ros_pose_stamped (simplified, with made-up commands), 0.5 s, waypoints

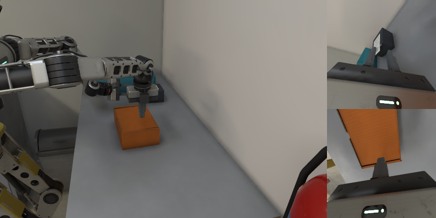R 575 -32 136, -1 14 -99, 100 9 0, 0. L 557 319 106, 89 40 -24, -10 -34 -94, 30. Base. Camera 468 -862 562, 21 88 -43, 98 -21 3
right_pose: {position: {x: 0.5747, y: -0.0321, z: 0.1362}, orientation: {x: -0.671, y: -0.738, z: -0.047, w: 0.052}}
right_gripper: {position: 0.0000}
left_pose: {position: {x: 0.5572, y: 0.3191, z: 0.1064}, orientation: {x: -0.713, y: 0.333, z: -0.403, w: 0.468}}
left_gripper: {position: 0.0304}
base: {forward: 0.0000, left: 0.0000, turn_left: 0.000}

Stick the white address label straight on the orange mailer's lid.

right_pose: {position: {x: 0.5747, y: -0.0322, z: 0.1361}, orientation: {x: -0.671, y: -0.738, z: -0.047, w: 0.052}}
left_pose: {position: {x: 0.5798, y: 0.3940, z: 0.0849}, orientation: {x: -0.641, y: 0.390, z: -0.302, w: 0.588}}
